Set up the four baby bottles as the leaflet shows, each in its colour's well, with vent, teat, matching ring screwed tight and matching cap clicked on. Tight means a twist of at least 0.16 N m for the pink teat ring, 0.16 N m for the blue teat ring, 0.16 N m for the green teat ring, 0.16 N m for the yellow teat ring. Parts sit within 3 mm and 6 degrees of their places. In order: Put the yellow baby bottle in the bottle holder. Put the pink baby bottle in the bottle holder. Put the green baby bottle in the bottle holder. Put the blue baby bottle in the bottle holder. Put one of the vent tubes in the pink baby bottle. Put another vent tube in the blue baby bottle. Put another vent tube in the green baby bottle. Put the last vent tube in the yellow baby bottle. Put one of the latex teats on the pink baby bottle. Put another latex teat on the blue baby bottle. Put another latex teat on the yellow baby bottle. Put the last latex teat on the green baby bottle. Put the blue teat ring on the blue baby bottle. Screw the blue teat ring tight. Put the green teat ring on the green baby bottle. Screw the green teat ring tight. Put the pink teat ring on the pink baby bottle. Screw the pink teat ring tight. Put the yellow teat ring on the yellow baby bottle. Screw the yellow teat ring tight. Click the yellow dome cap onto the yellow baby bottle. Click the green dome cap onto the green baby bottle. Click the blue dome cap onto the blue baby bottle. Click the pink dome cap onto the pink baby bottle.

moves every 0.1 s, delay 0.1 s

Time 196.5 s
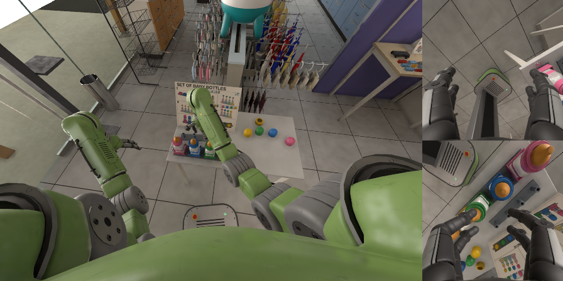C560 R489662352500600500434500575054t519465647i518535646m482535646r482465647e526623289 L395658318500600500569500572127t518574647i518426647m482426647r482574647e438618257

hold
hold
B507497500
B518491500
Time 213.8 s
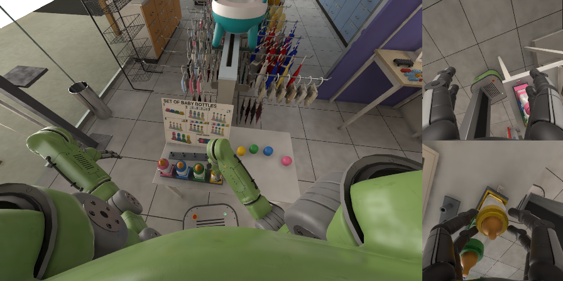C560 R508680306500600500540500408053t519466647i518535646m482535646r482466646e552632245 L377659303500600500549500587127t518574647i518426647m482426647r482574647e434616254

R501500499501502500500t500505500i500495500m500495500r500505500
R501500499501512500500t500501500i500496500m500495500r500505500
R501500499500525500500i500500501m500499500r500501500
R501500499500539501500t500504499i500495499m500495499r500505499
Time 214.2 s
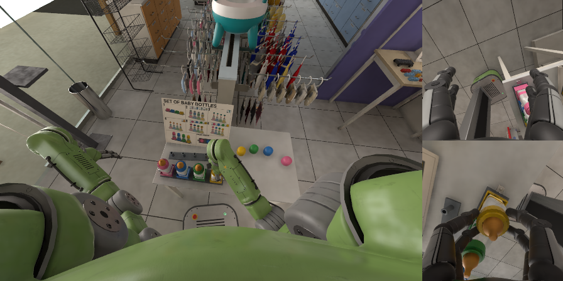C560 R508680306500600500528500404045t519469647i518531646m482531647r482469647e552633245 L377659303500600500549500587127t518574647i518426647m482426647r482574647e434616254

R501500499500549501500t500509498i500490498m500490498r500510498
R501500499500554500500t500510498i500488497m500488497r500512497
R500500499500555500500
R500500499500554500500t500508498
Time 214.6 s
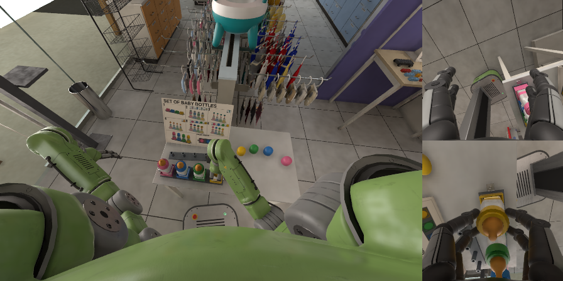C560 R509680306500600500457500410043t519471646i518530646m482530646r482471646e552636245 L377659303500600500549500587127t518574647i518426647m482426647r482574647e434616254

R501500499500554500500
R501500499500554500500
R501500499500555500500
R501500499500555500500
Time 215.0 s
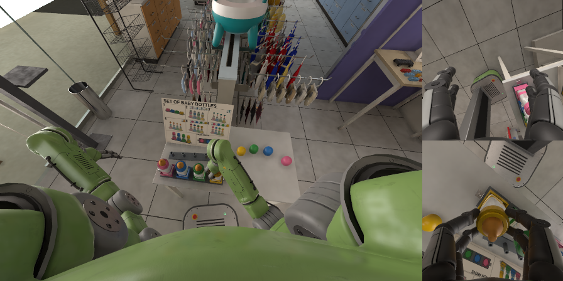C560 R509680306500600500405500469042t519471646i518530646m482530646r482471646e551639246 L377659303500600500549500587127t518574647i518426647m482426647r482574647e434616254

R500500499500554501500
R501500499500554500500
R501500499500554500500
R501500499500554500500
